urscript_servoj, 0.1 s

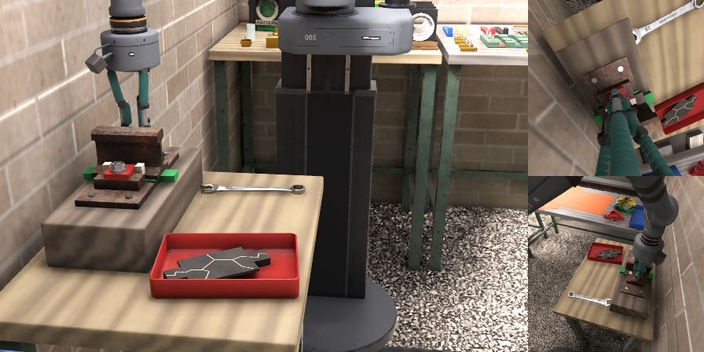R joints -4 55 49 88 -14 51 96, 482 -318 140, -1 0 -100, -34 94 1, 18. Torso joints 803. Base. Camera 1583 81 521, -92 -14 -37, -14 99 -1
servoj([-0.0767, 0.9674, 0.8599, 1.5278, -0.2406, 0.8874, 1.6784])
rq_move(219)
set_torso([0.803])
set_base([0.000, 0.000, 0.0000])

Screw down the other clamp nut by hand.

servoj([-0.1286, 1.0242, 0.8795, 1.4830, -0.2598, 0.9170, 2.1695])
rq_move(238)
